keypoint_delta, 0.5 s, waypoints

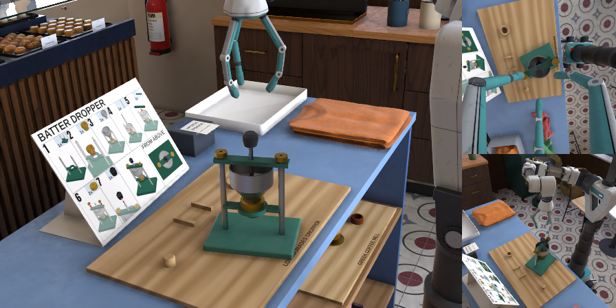R 18 388 1122, 0 100 0, 36 0 -93, 69, tips 0 -41 199, 36 20 200, -35 21 200. Base. Camera 765, -2 43 90, 100 5 0

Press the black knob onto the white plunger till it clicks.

done
